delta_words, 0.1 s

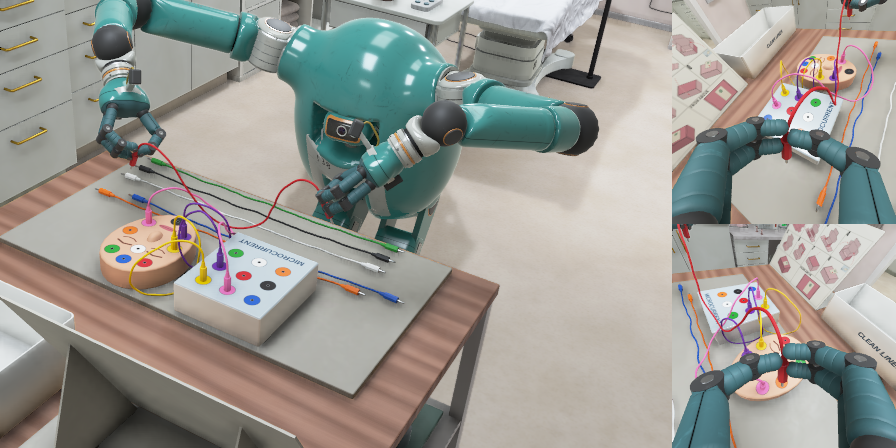R -285 713 1315, 32 55 -77, -84 -21 -50, 1, tips 0 -10 130, 12 7 128, -12 9 132. L 36 696 1173, -78 60 -16, 0 25 97, 0, tips 0 12 130, 12 -4 129, -12 -8 132. Base. Camera 912, 5 53 85, 100 -9 0

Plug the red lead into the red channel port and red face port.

R right 7 near 47 tipnear 7 ccw 4 tipright 6 close 1t500515489i500494496m500484491 L left 46 up 1 near 11 tipaway 1 ccw 2 tipleft 9 close 1t500485490i500508495m500516491 B500500500
